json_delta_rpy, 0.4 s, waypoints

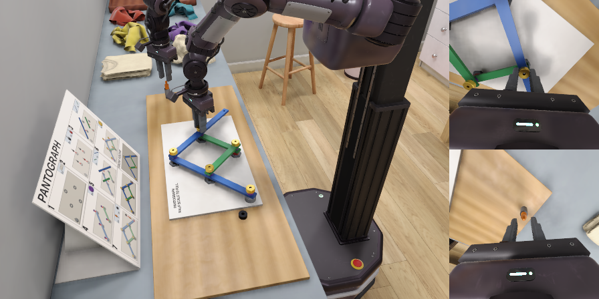R 557 -345 884, 0 0 -100, 65 -76 0, 29. L 467 -38 855, 0 0 -100, 42 -91 0, 23. Base. Camera 540 924 1541, -12 -77 -63, -98 18 -3

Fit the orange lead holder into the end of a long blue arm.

{"right": {"position": {"x": 0.1, "y": 0.1, "z": 0.1}}, "left": {"position": {"x": 0.5, "y": -0.1, "z": -0.7}, "rotation": {"roll": 0.1, "pitch": 0.0, "yaw": -0.5}, "grip": 0.34}, "base": {"forward": -0.2, "left": -0.2, "turn_left": 0.0}}
